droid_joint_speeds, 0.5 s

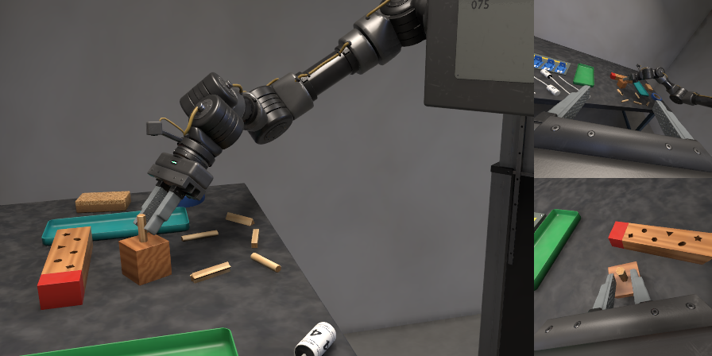R joints 49 32 -33 82 -53 -58 87, 734 -326 88, 71 -7 -70, -9 -100 0, 26. L joints 23 72 -21 144 -23 -9 -85, 445 203 304, 59 -80 -14, -77 -61 19, 110. Torso joints 759. Camera 1239 460 418, -68 -68 -27, -70 71 -3

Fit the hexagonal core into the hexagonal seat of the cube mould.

[-0.12, 0.11, 0.07, 0.43, -0.01, -0.13, 0.13, 0.54, 0.00, 0.00, 0.00, 0.00, 0.00, 0.00, 0.00, 0.00, 0.000]
